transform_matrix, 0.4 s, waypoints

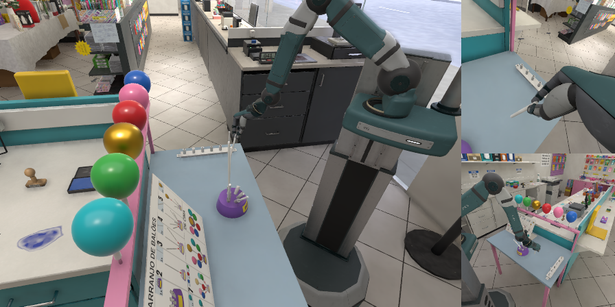R 179 -502 74, 39 -4 -92, -36 -93 -12, 0, tips 15 37 125, 16 56 126, 6 44 69. Base. Camera 978 -18 673, -67 -43 -60, -55 83 3
matrix: 0.848 -0.355 0.393 0.179 -0.372 -0.928 -0.035 -0.502 0.377 -0.117 -0.919 0.074; gripper: 0.000; thumb: 0.015 0.037 0.125; index: 0.016 0.056 0.126; middle: 0.006 0.044 0.069
base: 0.000 0.000 0.000

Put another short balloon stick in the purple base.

matrix: 0.683 -0.457 0.570 0.231 -0.526 -0.849 -0.049 -0.402 0.506 -0.266 -0.820 0.055; thumb: 0.015 0.041 0.124; index: 0.016 0.053 0.124; middle: 0.006 0.044 0.070
